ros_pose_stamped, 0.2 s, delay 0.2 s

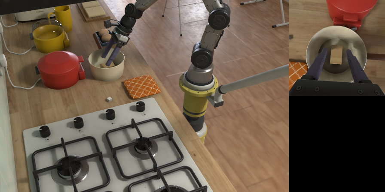R 371 -169 69, 54 0 -84, 0 -100 0, 53. Camera 644 949 849, -28 -70 -66, -93 37 1
pose: {position: {x: 0.3713, y: -0.1694, z: 0.0688}, orientation: {x: 0.959, y: 0.001, z: 0.282, w: 0.002}}
gripper: {position: 0.0530}

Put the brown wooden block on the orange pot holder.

pose: {position: {x: 0.3814, y: -0.1693, z: 0.0307}, orientation: {x: 0.959, y: 0.001, z: 0.283, w: 0.003}}
